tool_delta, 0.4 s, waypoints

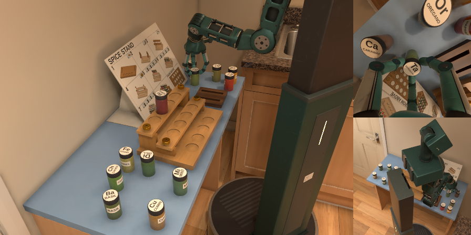R 66 607 1241, 0 100 0, 12 0 -99, 38, tips 0 -27 153, 23 13 153, -24 14 153. Base. Camera 680, -2 57 82, 100 3 0

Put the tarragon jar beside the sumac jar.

R469528473500500486484t500512495i486492493m515492493 B500500500
